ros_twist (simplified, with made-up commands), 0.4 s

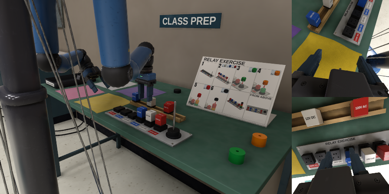R 390 -43 107, 0 -1 -100, 0 -100 1, 46. L 333 243 107, 17 -65 -74, -97 -26 0, 94. Base. Camera -299 -753 436, 66 68 -31, 72 -70 1

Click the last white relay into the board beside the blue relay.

right_twist: {linear: {x: 0.130, y: 0.071, z: -0.002}, angular: {x: 0.02, y: 0.00, z: 0.00}}
right_gripper: {position: 0.046}
left_twist: {linear: {x: 0.000, y: 0.000, z: 0.000}, angular: {x: 0.00, y: 0.00, z: 0.00}}
left_gripper: {position: 0.094}
cmd_vel: {linear: {x: 0.000, y: 0.000}, angular: {z: 0.000}}
